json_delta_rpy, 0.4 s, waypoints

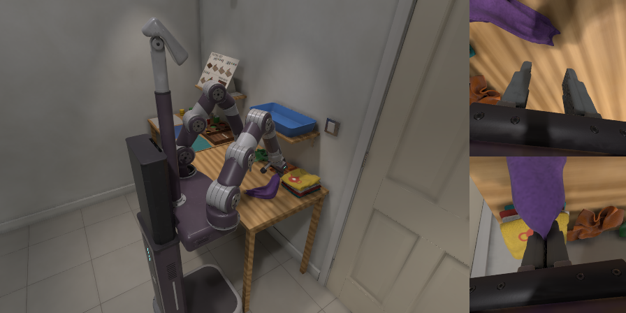R 548 12 154, 46 14 -88, -17 98 7, 7. L 407 146 161, 17 -2 -98, -77 62 -15, 44. Base. Camera -328 -836 951, 48 72 -50, 84 -55 2

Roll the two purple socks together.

{"right": {"position": {"x": -10.9, "y": -8.9, "z": 30.8}, "rotation": {"roll": -1.4, "pitch": -1.8, "yaw": 4.6}, "grip": 0.07}, "left": {"position": {"x": 2.7, "y": -8.1, "z": 3.7}, "rotation": {"roll": -4.2, "pitch": -4.7, "yaw": 11.1}}, "base": {"forward": 0.1, "left": -0.2, "turn_left": 0.0}}
